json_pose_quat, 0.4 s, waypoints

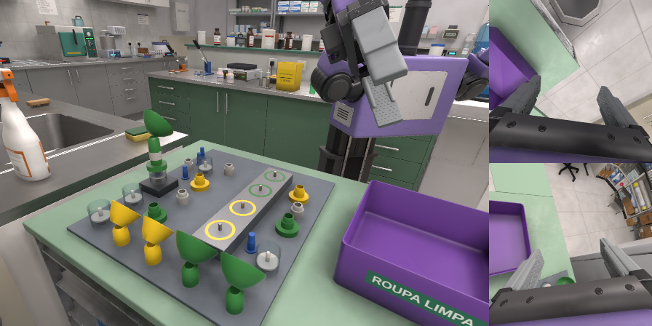R 559 -453 318, 75 -1 -66, 52 -61 60, 94. L 423 19 282, 0 0 -100, 0 100 0, 94. Base. Camera 810 -666 371, -88 19 -44, 20 98 4
{"right": {"position": [0.559, -0.453, 0.318], "rotation": [0.184, 0.819, 0.401, 0.367], "gripper": 0.094}, "left": {"position": [0.423, 0.019, 0.282], "rotation": [0.001, 0.000, 1.000, -0.001], "gripper": 0.094}, "base": [0.000, 0.000, 0.000]}

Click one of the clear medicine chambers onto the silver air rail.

{"right": {"position": [0.509, -0.468, 0.287], "rotation": [0.121, 0.533, 0.827, 0.129]}, "left": {"position": [0.423, 0.018, 0.282], "rotation": [0.000, 0.000, 1.000, 0.000]}}
